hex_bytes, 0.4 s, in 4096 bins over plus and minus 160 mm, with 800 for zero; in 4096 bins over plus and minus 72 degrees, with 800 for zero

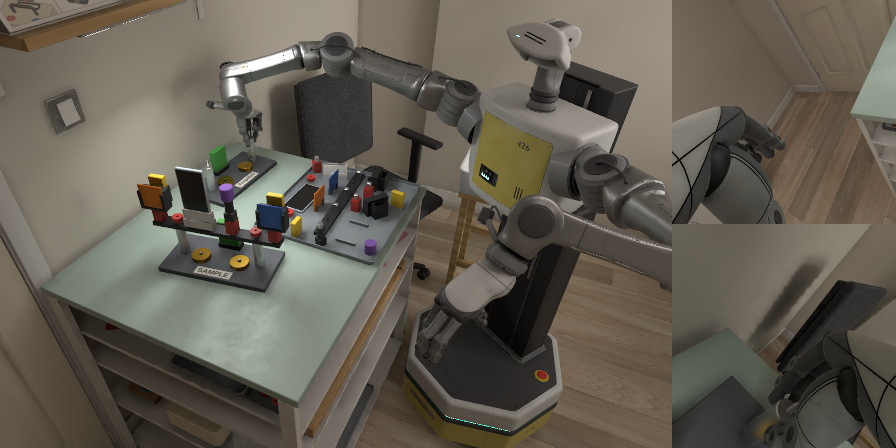R -294 773 1481, -1 100 0, 25 1 97, 19, tips 15 31 134, 26 66 135, 6 68 135, -11 45 62. L 197 639 534, 0 100 0, 86 0 51, 104, tips 9 10 133, 25 -112 135, 6 -113 135, -11 -113 131. Base. Camera 872, 0 61 79, 100 0 0

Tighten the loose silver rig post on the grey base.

8008018118097F76D8C937FE7D98027F48287F78038267FB8008008008048027FE800800800000800800800800800800800800800800800800800800800
